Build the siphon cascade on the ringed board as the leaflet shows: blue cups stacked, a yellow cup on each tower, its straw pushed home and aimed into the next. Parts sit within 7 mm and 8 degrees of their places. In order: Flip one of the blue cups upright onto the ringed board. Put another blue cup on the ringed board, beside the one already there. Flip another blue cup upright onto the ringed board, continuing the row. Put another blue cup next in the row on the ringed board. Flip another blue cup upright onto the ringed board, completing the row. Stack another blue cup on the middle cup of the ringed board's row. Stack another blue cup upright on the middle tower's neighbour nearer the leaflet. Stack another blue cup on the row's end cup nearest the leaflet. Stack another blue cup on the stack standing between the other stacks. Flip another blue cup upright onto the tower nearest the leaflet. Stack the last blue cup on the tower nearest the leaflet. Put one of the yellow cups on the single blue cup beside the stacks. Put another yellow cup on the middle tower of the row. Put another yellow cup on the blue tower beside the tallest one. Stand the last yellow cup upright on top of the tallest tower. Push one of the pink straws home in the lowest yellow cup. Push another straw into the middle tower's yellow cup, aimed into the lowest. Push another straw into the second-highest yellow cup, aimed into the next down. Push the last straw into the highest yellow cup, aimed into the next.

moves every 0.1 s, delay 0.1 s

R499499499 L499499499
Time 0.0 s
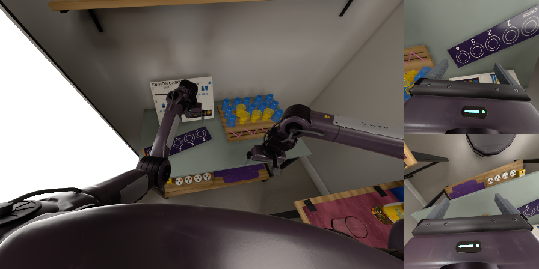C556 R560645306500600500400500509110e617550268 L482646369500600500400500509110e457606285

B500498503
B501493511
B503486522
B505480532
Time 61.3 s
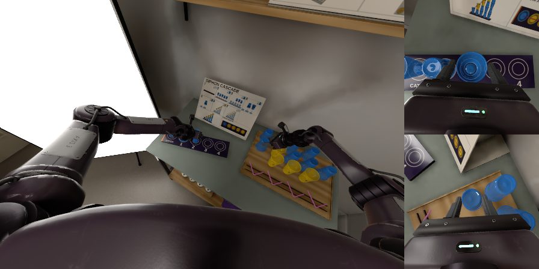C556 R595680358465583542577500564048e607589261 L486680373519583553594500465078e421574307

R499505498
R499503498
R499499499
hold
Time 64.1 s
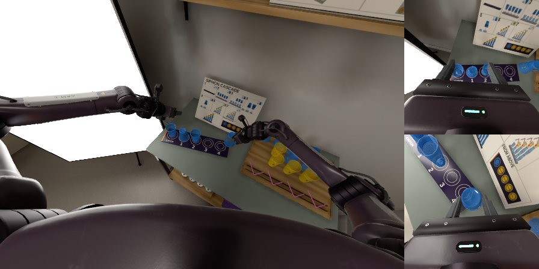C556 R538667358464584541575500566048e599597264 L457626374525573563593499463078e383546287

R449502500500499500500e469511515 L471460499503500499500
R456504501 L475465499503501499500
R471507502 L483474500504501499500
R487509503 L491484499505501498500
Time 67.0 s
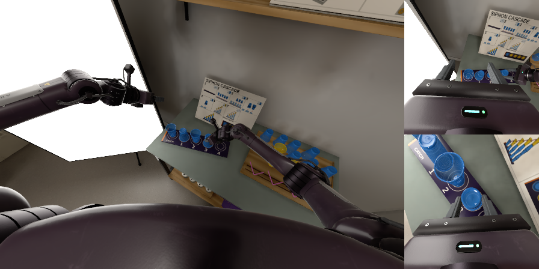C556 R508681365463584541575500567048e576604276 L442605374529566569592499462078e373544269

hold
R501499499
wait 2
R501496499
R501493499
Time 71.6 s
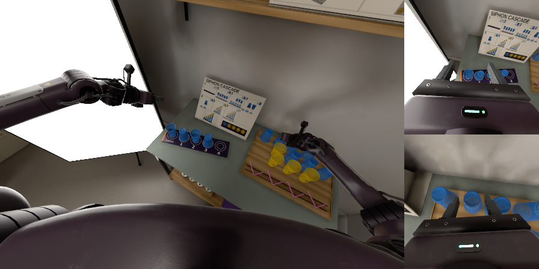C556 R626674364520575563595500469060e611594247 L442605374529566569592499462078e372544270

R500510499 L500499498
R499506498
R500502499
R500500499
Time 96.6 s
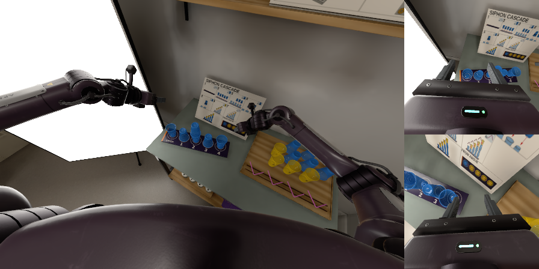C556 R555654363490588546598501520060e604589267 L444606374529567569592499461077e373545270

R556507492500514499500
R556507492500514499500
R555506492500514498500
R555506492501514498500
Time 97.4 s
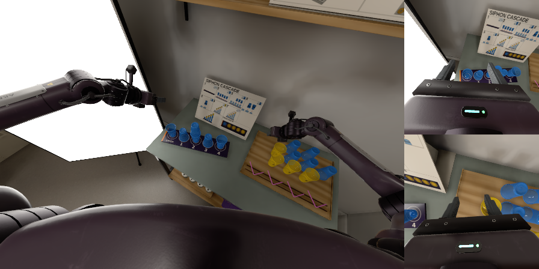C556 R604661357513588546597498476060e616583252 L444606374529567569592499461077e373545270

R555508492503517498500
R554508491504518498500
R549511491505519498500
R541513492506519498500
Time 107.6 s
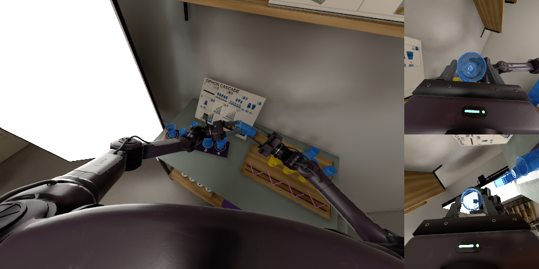C556 R556634345427494568466590472048e608600226 L543628348597474501492468406068e435598296

hold
hold
hold
R501499498 L497498499
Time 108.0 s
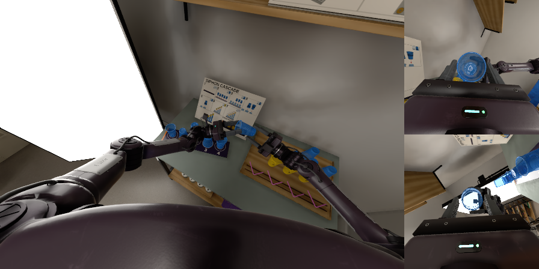C556 R556634345427494568466590472060e608600226 L543628348597474501492468406068e435598296

R505500498 L494497499
R512503497 L488495501
R521507496500500499500 L484495502500499500500
R533514501497505492500 L484497502498497505500
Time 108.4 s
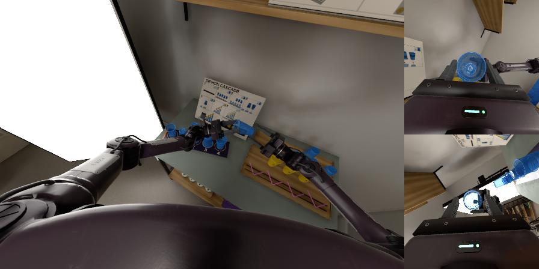C556 R560635344427494568466590472060e608600226 L540627349597474501493468405068e433597297

R542520507494510484500 L486501502497494512500
R545523510492512479500 L487504502496492516500
R546524512490513476500 L487507502495491518500
R547523512489513475500 L487509501495490519500e476465510
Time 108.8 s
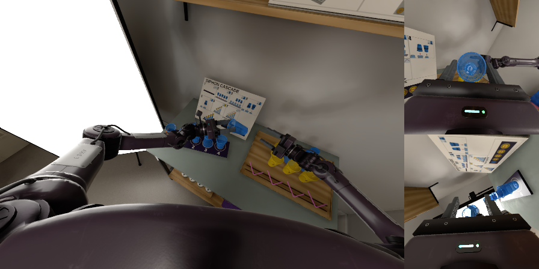C556 R579644348439518577485593466060e613594225 L534628350599493512508463407068e420587301

R548522510488513475500 L485510500495489520500
R549520508488512475500 L484510499494488520500
R550517505488511475500 L483510499494488520500
R552515502486510475500 L482511498495489520500
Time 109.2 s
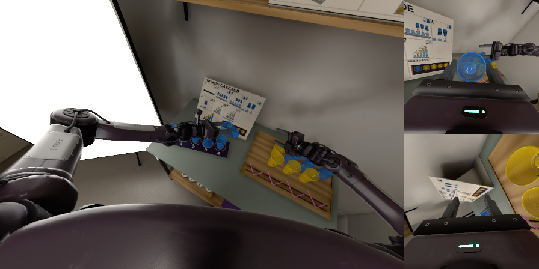C556 R601654353467550580512586450060e618587227 L528633351593524528536462415068e409573303

R554513499485509476500 L482511498495489520500
R554511496485509476500 L481511498494488521500
R554510494484508476500 L481511497494487521500
R553509492483508477500 L480510497495487520500
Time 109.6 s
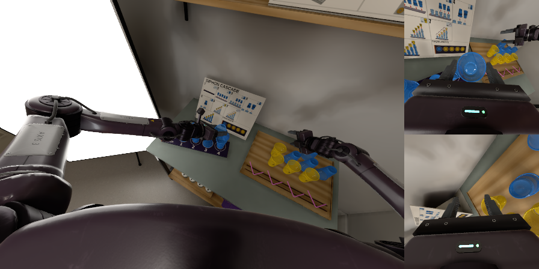C556 R625660352500574568532564430060e620582233 L520638350574553540561471426068e405563304

R552509489482508478500 L480509497496488519500e514484509
R550510485481507477500 L481509497496488519500
R546510482480507478500 L481509497496488518500
R540511480480507480500 L483509497496489516500
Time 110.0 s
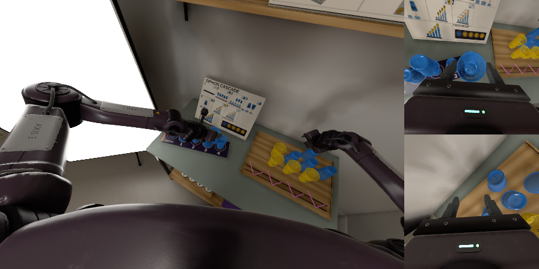C556 R649665347534583543540529413060e619582242 L512643349547574548580487441068e409556307

R533510481482506483500 L485508499497491514500
R520510487489504489500 L490508503498494509500
R507510493495502494500 L496506506
R500506497 L498504503499499501500
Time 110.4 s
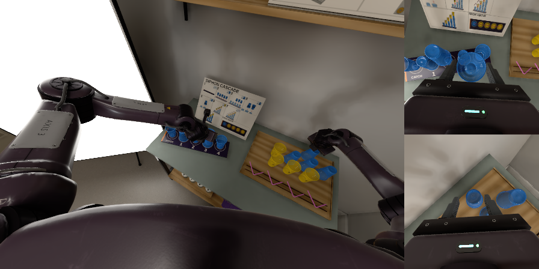C556 R661670340554581522536501407060e615585251 L506647350528582550587500451068e417555310

hold
hold
hold
hold
hold
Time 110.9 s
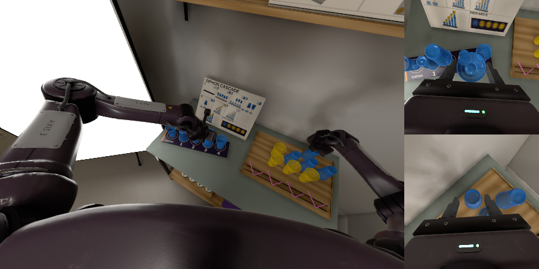C556 R662671340555581521536500407060e614586252 L506647351528583549587500451068e418555311

L500501506
L500503513
L500507522
L501509529
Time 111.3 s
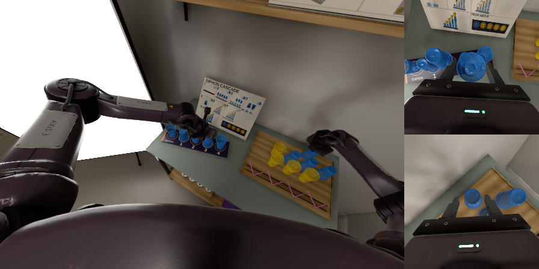C556 R662671340555581521536500407060e614586252 L507649355528583549587500451068e419556311

L500510528
L500510522
L499510512
L499510504
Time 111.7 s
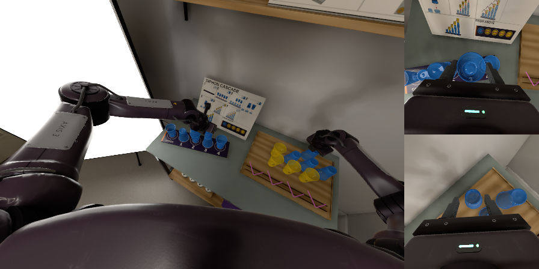C556 R661671340555581521536500407060e614586252 L507653367528583549587500451068e423559311

L499508500
L499505499
L499503499
L499501499500500500509
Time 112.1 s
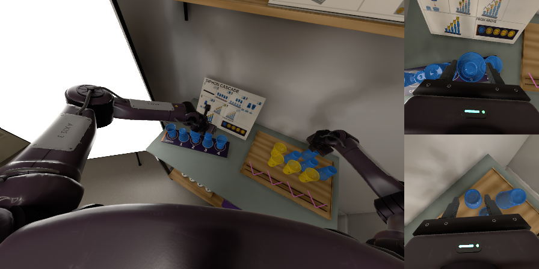C556 R662671340555581521536500407060e614586252 L507657367528583549587500451068e425561312

hold
hold
hold
hold
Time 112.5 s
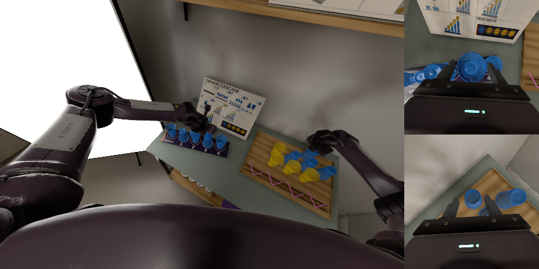C556 R661671340555581521536500407060e614586252 L507657367528583549587500451077e425561312

hold
hold
hold
L498500499
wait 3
R501501498
R503505499500501500500
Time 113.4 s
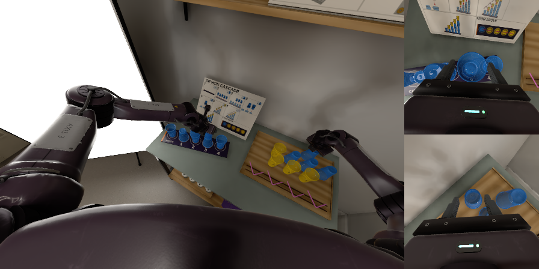C556 R662671340555581521536500407060e614586252 L507657367528583549587500451077e425561311

R504509499
R504511499
R503511499
R500509499
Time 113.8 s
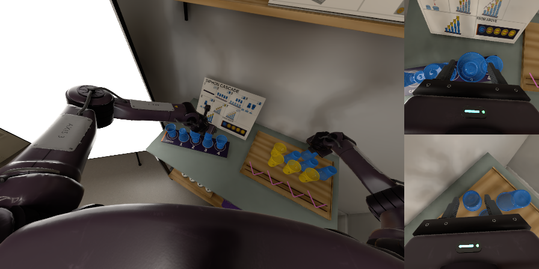C556 R664676340555581520535500406060e612587254 L507658367528583549587500451077e425561311

R498505499500500500500
R498502498
hold
R499499498
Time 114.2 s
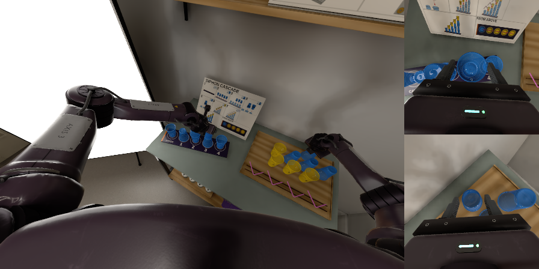C556 R664679340555581520535500406060e610588256 L507657367528583549587500451077e425561311

R499499499500500500487
hold
hold
hold
hold
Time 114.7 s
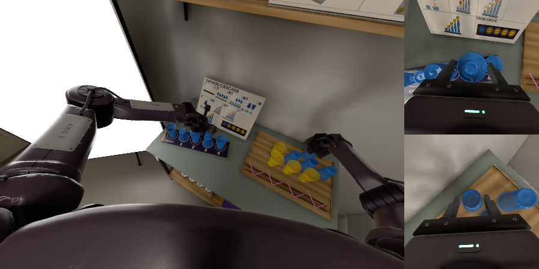C556 R664679341555581520535500406051e610589256 L507657367528583549587500451077e425561311

R499498498
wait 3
R499500499
R499501499
R498502499
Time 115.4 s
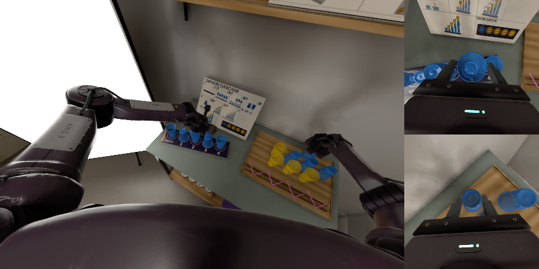C556 R664679341555581520535500406047e610589256 L507657367528583549587500451077e425561311

R498503498
R498504498
R498505498
R499502499
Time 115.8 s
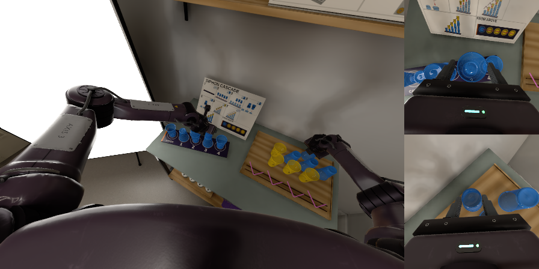C556 R664681341555581520535500406048e610589257 L507657367528583549587500451077e425561312

R499499499
hold
hold
hold
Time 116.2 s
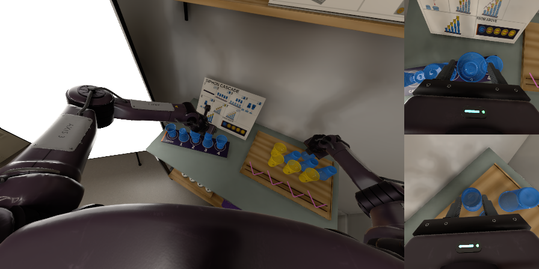C556 R664681341555581520535500406048e609589257 L507658367528583549587500451077e425561312

R498496498 L499497499
R498492498 L499495499
R499485499 L499492499
R498477499500499500500 L498488499e500493501
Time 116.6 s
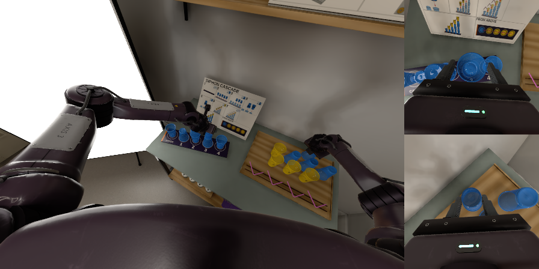C556 R664679340555581520535500406048e610589256 L507656367528583549587500451077e425561311

R490468501498494501500 L497483499501500500500e498490501
R480462504496487503500 L495480499501499499500e495490500
R470461507495480505500 L488477500503498498500e487488498
R462464508495476506500 L481476501505498498500e481489495
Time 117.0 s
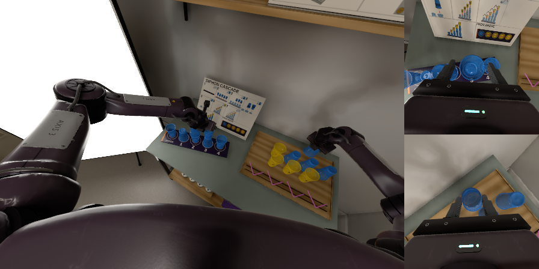C556 R658666342549584524548498412048e615584251 L506649367528582551588500452077e422557312

R454471507495476505500 L476478502504498498500
R450477506497478504500 L474480502503498499500
R447483504498480504500 L473481502503499499500
R446487502498482503500 L473481501503499499500
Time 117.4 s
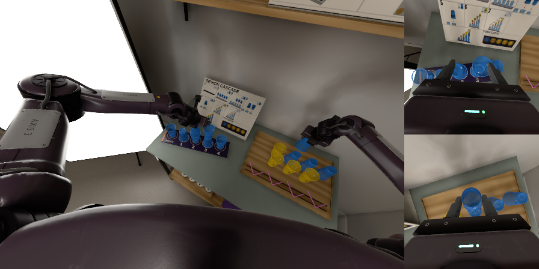C556 R641655345535588533572497431048e620577247 L497641368528578556589500455077e412552309

R445490501499484502500 L473481501502499499500
R445492501499485502500 L473482501502499499500
R445494500500486502500 L472482502502499499500
R445496500500486502500 L472483502502499499500
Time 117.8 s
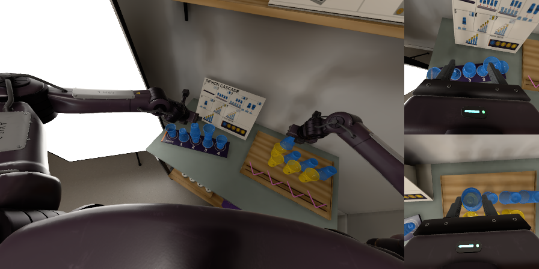C556 R615650346522590539589499454048e620577247 L484632369528575559590501456077e401548303

R445497499500486502500 L473482501
R445496500501486501500 L473482501501499499500e482492485
R445496499501486501500 L472482502502499499500e482492483
R445497499502486501500e489515510 L472483501502499499500
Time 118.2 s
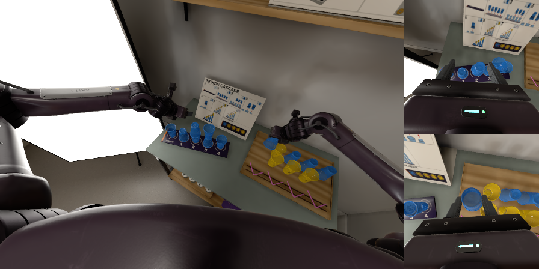C556 R591649347511590543597501474048e619580249 L472624371529574561590500457077e391545295

R445497500502485501500 L472483501
R445497500502483501500 L472483501501499499500
R446497500504482501500 L473482501502499499500
R446498499505481501500 L473482501502499499500
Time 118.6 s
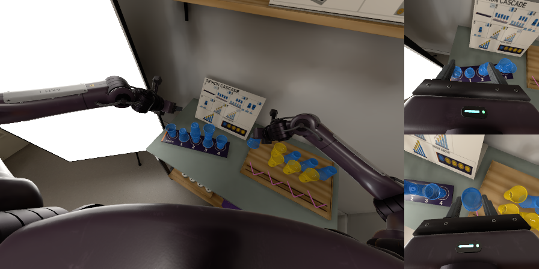C556 R567648347499588547600502498048e614585253 L460617371529572563591500459077e383543286

R446498499505480501500 L473482501502499499500
R446498499506479500500 L474483501502499499500
R450499499507480500500 L476484502502499499500
R457500501506483500500 L478485502503499499500
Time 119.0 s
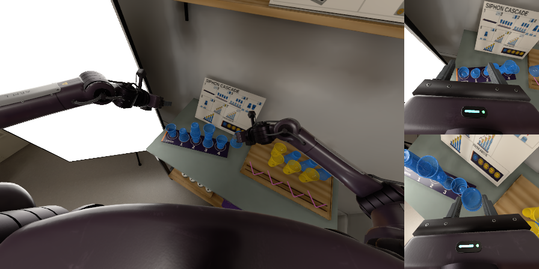C556 R543648347483584552596501529048e610589257 L449609373529569566592500460077e376543276

R472503503504490501500 L484489501503499499500
R487505505502496501500 L491493500502499499500
R496504502 L497496500501499500500
hold
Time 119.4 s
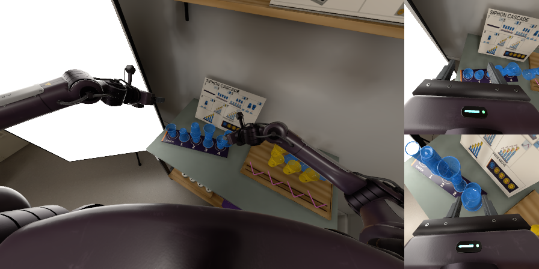C556 R532649349476581553591500541048e607592260 L443605373529567569592500461077e373544270

hold
hold
hold
hold
R501500499
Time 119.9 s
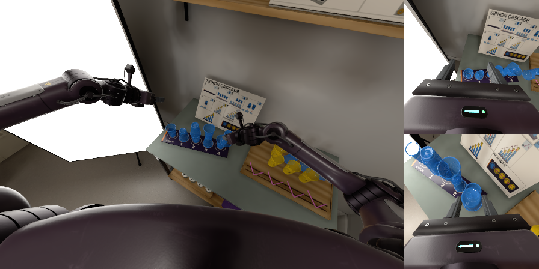C556 R532649349476581553591500541048e606593260 L442605374529567569592500461077e373544270

R502500499 L502499498
hold
hold
hold
R499502504
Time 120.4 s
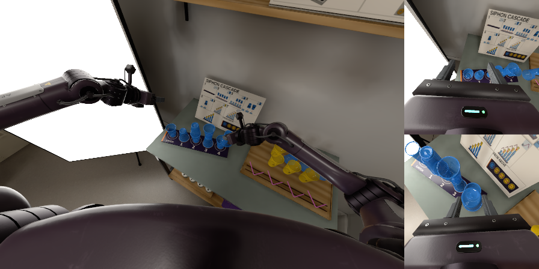C556 R533650349476581553591500541048e606592260 L443605373529567569592500461077e373544270

R496505509
R494508515
R493510519
R493511518
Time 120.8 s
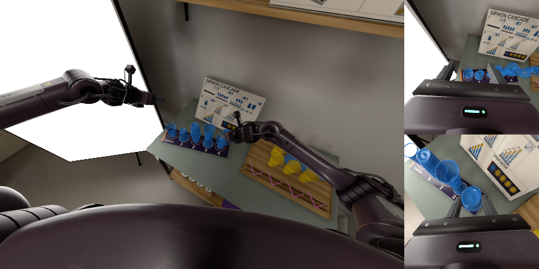C556 R531653355476581553591500541048e604594263 L443605373529567569592500461077e373544270

R495510513
R498508507
R499508501
R501507499
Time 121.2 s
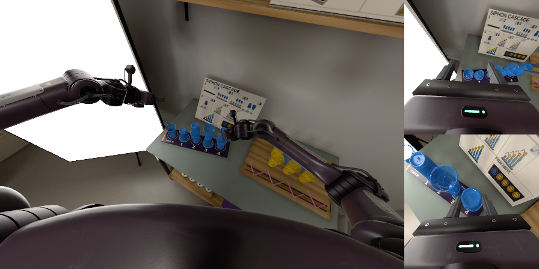C556 R528657360476581553591500541048e599596266 L443605373529567569592500461077e373544269

R501505499 L501499499
R501503499
R501501499500500499512
hold
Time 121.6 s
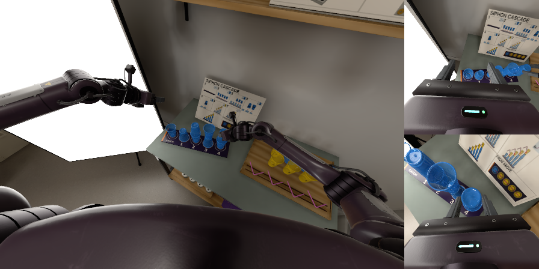C556 R528660360476581553591500541048e598596266 L443605373529567569592500461077e373544270

hold
hold
hold
hold
